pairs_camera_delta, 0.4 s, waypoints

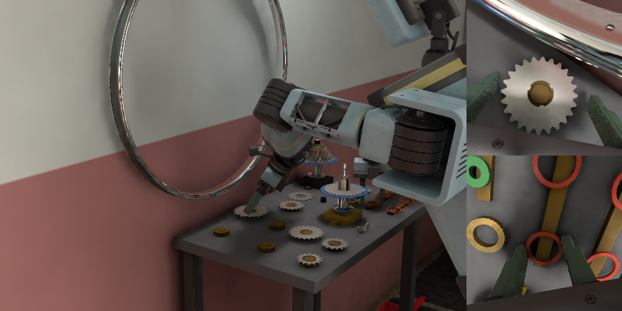R 398 130 1794, 1 97 26, 98 5 -22, 42. L 55 130 1742, -52 77 36, 25 -27 93, 108. Base. Camera 620, -1 -97 -26

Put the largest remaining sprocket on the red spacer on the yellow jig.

R: position x=+0 y=-27 z=-7 grip=-13 | L: position x=+0 y=+0 z=+0
